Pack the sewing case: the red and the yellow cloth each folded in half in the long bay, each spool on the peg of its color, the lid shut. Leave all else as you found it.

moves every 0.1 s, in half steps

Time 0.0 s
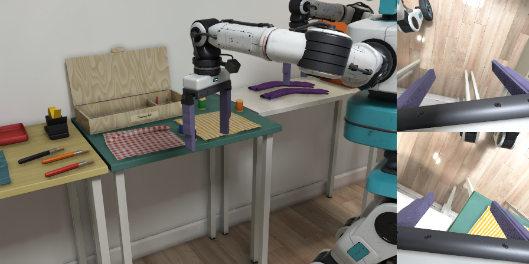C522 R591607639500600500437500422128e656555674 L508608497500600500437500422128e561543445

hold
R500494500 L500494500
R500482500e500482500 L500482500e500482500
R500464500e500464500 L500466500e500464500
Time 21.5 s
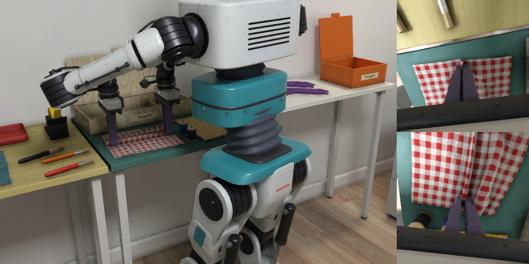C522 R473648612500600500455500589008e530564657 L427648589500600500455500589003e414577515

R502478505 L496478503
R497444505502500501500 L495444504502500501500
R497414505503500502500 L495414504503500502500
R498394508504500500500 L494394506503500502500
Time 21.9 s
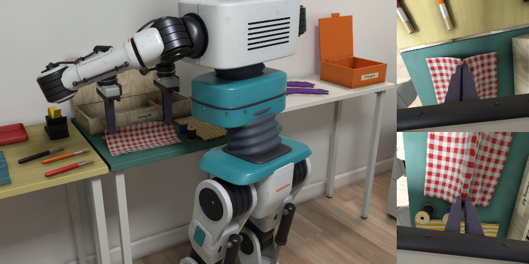C522 R472635614499600502455498589008e531558659 L426635590499600502455498589003e412574515

R495384513504500500500 L491382511503500502500
R489384524506500501500 L488384521505498503500
R483396539508498502500 L482396536504498505500
R469424567509496505500 L470422561506498506500
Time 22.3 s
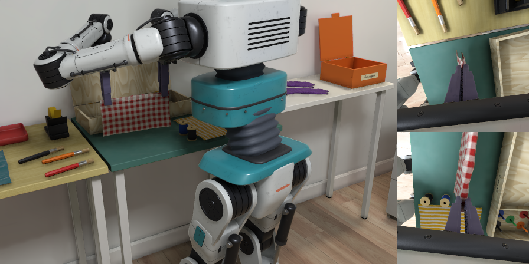C522 R469611620496600506454493589008e532544660 L423611596496600507454493589003e410565520

R455450592510496506500 L459448585510496506500
R448466608513496505500 L451468599512494507500
R445474614515494506500 L446476605514494508500e508478567
R443480617514494508500 L445480606513494510500
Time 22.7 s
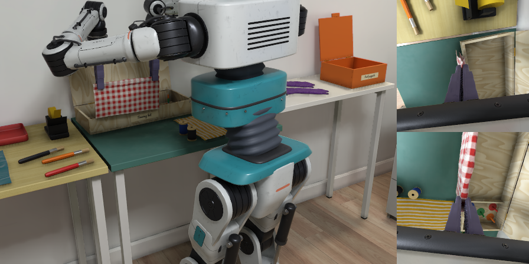C522 R458603644491599515451483586008e533539661 L412603618492599515451483586003e411561535

R443484617514494508500 L445482606515494511500
R444496611516496509500 L446496600516496509500
R447510599516498509500 L448510592516496509500
R451528587516498509500 L448526583516498512500
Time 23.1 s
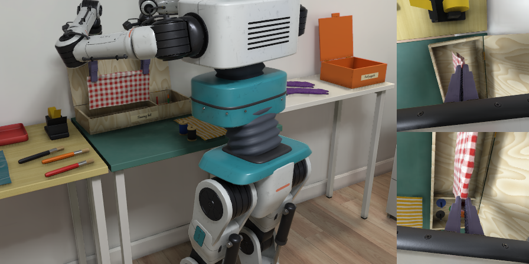C522 R446603666485596524450472582008e531539659 L402603639486596524450472582003e415558549

R454540582516498509500 L450538577516500512500
R455546576516500509500 L452546574515500511500
R457546568516500509500 L455546567515500511500
R471544548510500506500 L467544546
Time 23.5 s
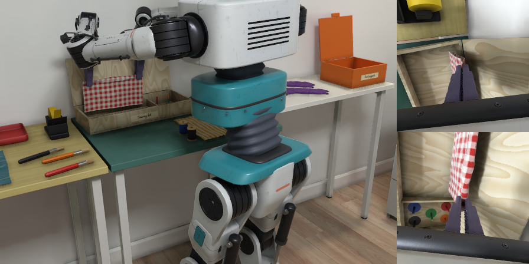C522 R437612681480592533452462579008e526545656 L393612654481592533452461579003e421560558

R487540523 L482542520
R506546494498500499500 L501548489497498501500
R520554468491500495500 L517554466490498497500
R528560454484500491500 L525560452484500491500
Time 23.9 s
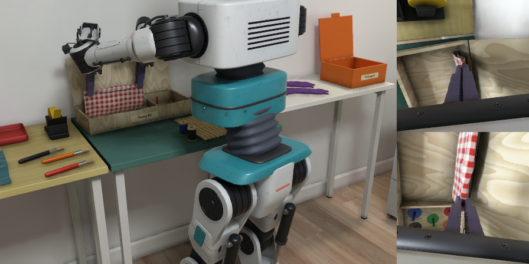C522 R438621680481593531451464580008e526550655 L394620652481593531451464580003e422565558

R534562448482500487500 L528562447481500489500
R535562446480500486500 L531564444479500488500e497518485
R534560443480500486500 L531562442479500488500
R533558445480500486500 L532562440479500488500
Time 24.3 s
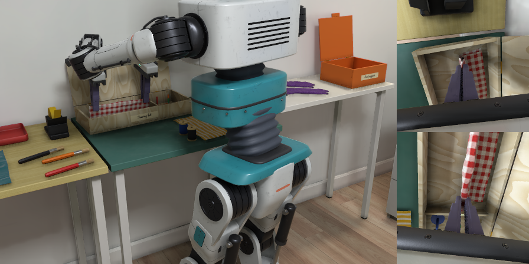C522 R445634668490598517449481584008e526556656 L400633641490598517449480584003e421569556

R532556447480500486500 L532560443479500488500
R527544460484500491500 L525548456483500490500
R517528473490500494500 L514532471488500493500
R509512489 L507516483
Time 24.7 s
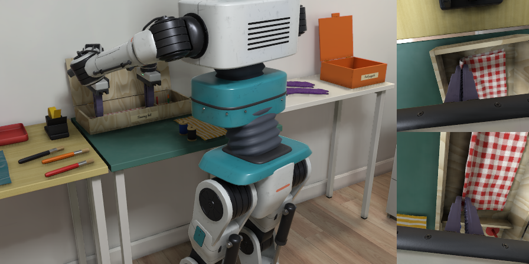C522 R451643659496600505448494585008e527561655 L406642632497600505448494585003e422573555

R504504497
L499502497
hold
R499500502501500498510 L498500499500500500513
hold
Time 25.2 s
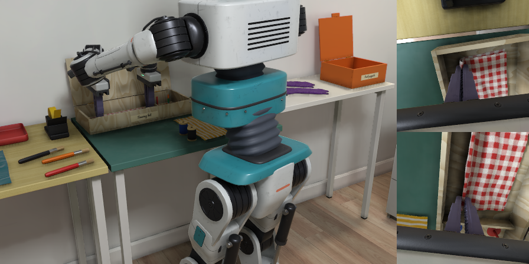C522 R451643658497600504448495585008e526562654 L406643631497600505448495585003e422573554

hold
hold
hold
hold
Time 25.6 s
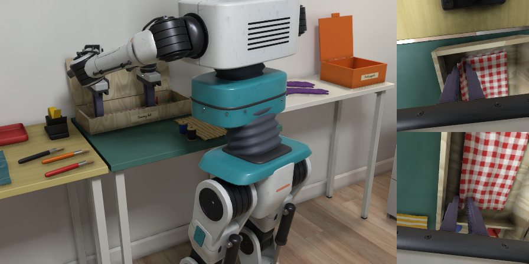C522 R451643659498600505448495585018e526562654 L406643631497600505448495585016e422573554

R500498500 L502498501
R500486500 L502488501
R499468502 L499470502
R499442502 L499442502
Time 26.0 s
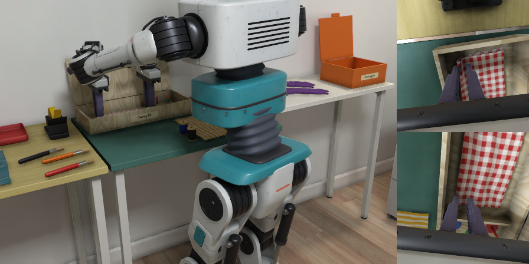C522 R451639659498600505448495585018e527560655 L406639631497600505448494585016e422572554

R502420501500500500522 L502422501500500500524
R513420501 L512420500
R531436499498500499500 L531436499498500499500
R562466496 L563464499
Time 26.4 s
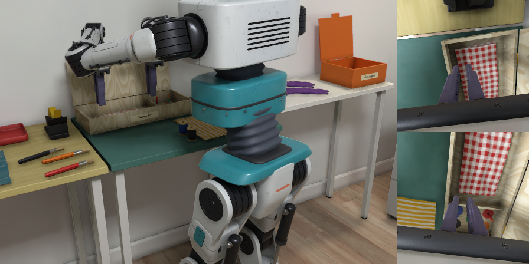C522 R455623659497600504448495585018e531552659 L411623631497600505448494585019e420566554

R592490492498502499500 L592490496e500504500
R615502491497502498500 L613504490497502498500
R629506490 L625506490
R635510489497502498500 L631510491497500498500
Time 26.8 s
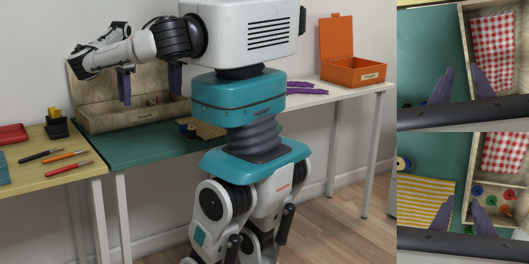C522 R481623657497600504449496586040e552551670 L436624630498600504449496586040e421569554

R636512487e619498526 L631510491497500498500
R636510487496502495500e618494514 L632508490497502498500e527514534
R635508489 L629506490497502496500e527500538
R635510489496500495500 L629508490497502496500e534500545
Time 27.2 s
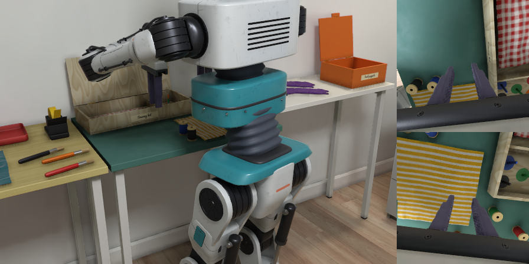C522 R510625654498600502450498586040e579550674 L464625627499600502449498586040e427572561

R630514489 L627512491497502498500e537492548
R612528489497502496500 L612528492e538498542
R591544489 L591542494499500497500
R567558492 L571556496
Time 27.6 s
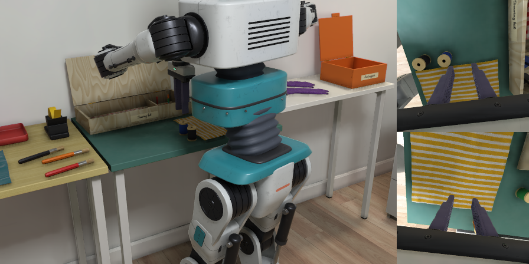C522 R532632652500600501451499587040e603551669 L487632625499600500450499587040e435573570

R550564494 L556562499499500497500
R534552496498500499500 L537550500
R520532497 L522532498
R510514499 L512516500
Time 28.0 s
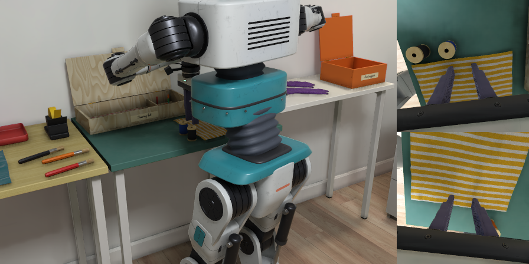C522 R539642651500600500450500587040e610554666 L495642625500600500450500587040e441578572

hold
R500502500
hold
L498500499
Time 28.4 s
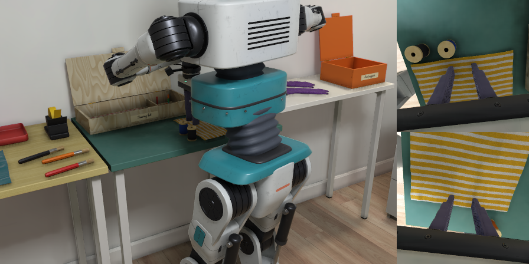C522 R539642651500600500450500587040e610554666 L495642625500600500450500587040e441579572

R499506502 L498508499
R499516502 L500516500
R500526500 L500526500
R500532500 L500530500
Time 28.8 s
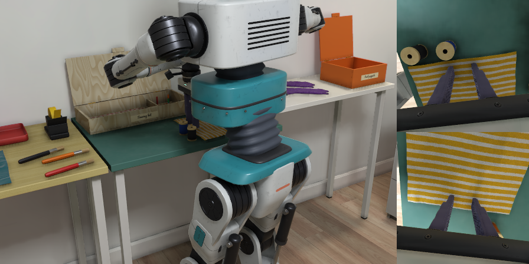C522 R539646651500600500450500587040e609555666 L495646625500600500450500587040e442580572

R500526500 L500524500
R500516500500500500480 L499514502500500500480
L500506500
R501506503500500500490 L498506499500500500490
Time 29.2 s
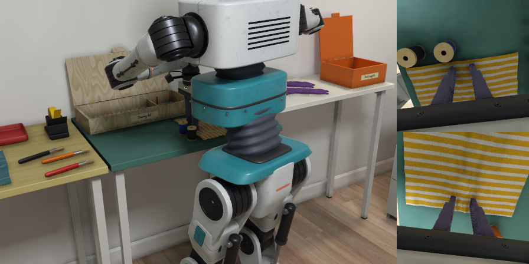C522 R539649651500600500450500587022e608557666 L494649625500600500450500587022e442582571

R503506502500500500490 L497506498500500500490
R503506502500500500490 L497506498500500500490
R504506500500500500490 L497506498498500499490
R504506500500500500490 L498506499498500499490
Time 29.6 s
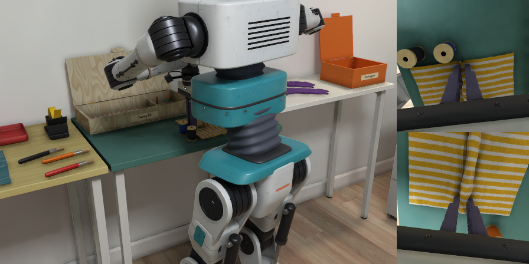C522 R539649651500600500450500587012e609557666 L494649625500600500450500587011e442582571

R503506504500500500491 L498506499499500502495
R501506503500500500494 L498506499499500502493
R501506503500500500494
R503506502500500500494 L499506497500500500495
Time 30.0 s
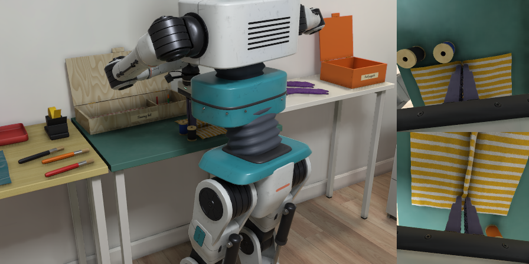C522 R539649651500600500450500587007e609557666 L494649625500600500450500587004e442582571

hold
hold
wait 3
R501492503 L497492498
R499472502 L496474500
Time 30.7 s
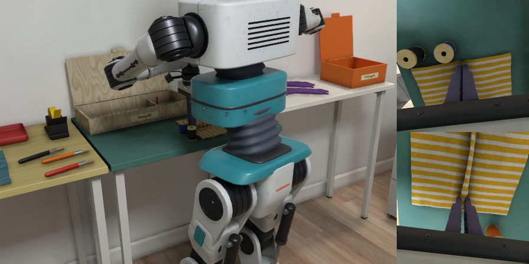C522 R539648651500600500450500587007e609556666 L494648625500600501450499587002e442581571

R495440502502500501500 L493440501502498501500
R493412501503500502500 L491410500
R492390502504500500500 L490388501503500502500e484442516
R486380504504500500500 L485380503503500504500e478414519
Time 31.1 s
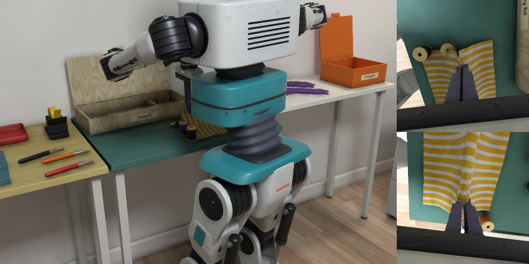C522 R538630652498600502450497587007e611551665 L492630625499600503450497586002e438573573

R472386505503500502500e478462511 L470386504503500504500e471398511
R451402505505500503500e453462522 L450404504504500505500e462410490
R419432509505500503500 L418434507505500503500e452440466
R392462513508498502500 L393460511507500504500
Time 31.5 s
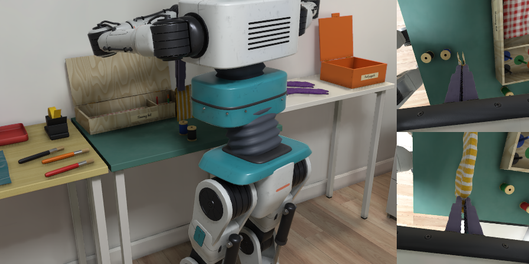C522 R527609653496600506450493586007e602544669 L482609626496600506450493586002e430555571

R378478514508498502500 L376478513507498504500
R370484514509500505500 L371486512508498507500
R369486516508500507500 L371488512508498507500
R369488516508498507500 L370488511508498507500
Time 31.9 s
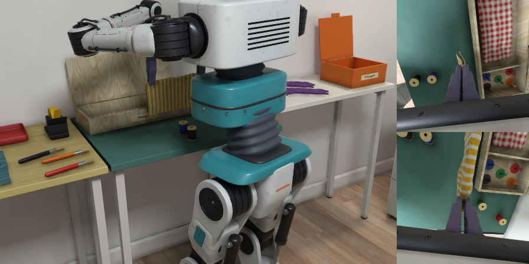C522 R503605656494599511450487586007e575542674 L458606629494599511450487585002e420553559

R369490516509498505500e384486485 L370488511508498507500
R368488518510500506500e389484477 L370486511508498507500
R368488518509498508500 L370486511508498507500
R370490519509498508500 L372488515510500506500
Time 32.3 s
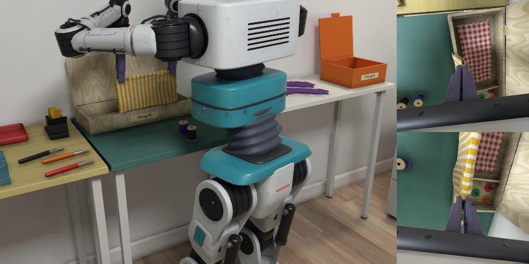C522 R471602659490598517449480584007e550539669 L426602632490598517449480584002e415551549

R375496526510500506500 L377492523509500508500
R385504536512500507500 L386502532511498509500
R410520555513498510500 L410518550513498510500
R433534570516498512500 L433532566515500511500
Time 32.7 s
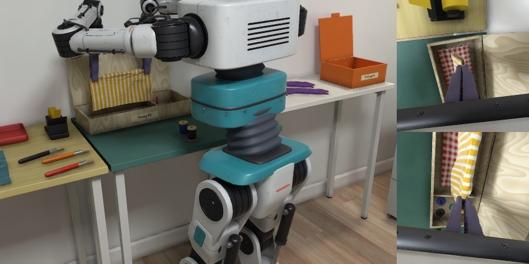C522 R447603666486596524450472582006e531540659 L402603639486596525450472582002e415552549

R446542580516500512500 L448540576516500512500
R453544579516500509500 L456544574515500511500
R467542562512500507500 L466540557511500509500
R483540539509500505500 L480538535
